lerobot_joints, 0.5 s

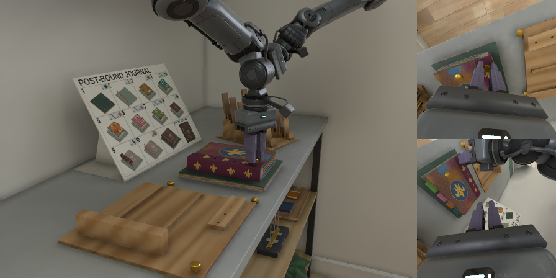R joints 5 75 -44 130 -21 0 133, 337 -145 1061, 30 79 -54, 16 52 84, 13. L joints 67 10 -112 102 -69 -27 152, 283 12 900, 0 0 -100, 50 87 0, 16. Torso joints 663. Base. Camera 23 872 1220, 39 -87 -29, -91 -41 -1
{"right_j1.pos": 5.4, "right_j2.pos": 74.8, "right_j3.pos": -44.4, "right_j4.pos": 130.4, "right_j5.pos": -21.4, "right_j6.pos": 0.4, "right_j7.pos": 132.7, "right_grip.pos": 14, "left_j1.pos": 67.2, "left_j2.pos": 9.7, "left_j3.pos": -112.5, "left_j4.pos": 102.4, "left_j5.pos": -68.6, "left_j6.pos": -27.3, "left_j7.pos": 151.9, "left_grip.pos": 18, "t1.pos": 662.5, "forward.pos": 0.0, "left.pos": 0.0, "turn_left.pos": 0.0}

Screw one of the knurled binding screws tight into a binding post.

{"right_j1.pos": 5.4, "right_j2.pos": 74.8, "right_j3.pos": -44.4, "right_j4.pos": 130.4, "right_j5.pos": -21.4, "right_j6.pos": 0.4, "right_j7.pos": 132.7, "right_grip.pos": 14, "left_j1.pos": 66.8, "left_j2.pos": 9.6, "left_j3.pos": -112.7, "left_j4.pos": 101.8, "left_j5.pos": -68.1, "left_j6.pos": -27.6, "left_j7.pos": 151.3, "left_grip.pos": 11, "t1.pos": 662.5, "forward.pos": -0.1, "left.pos": -0.1, "turn_left.pos": 0.0}
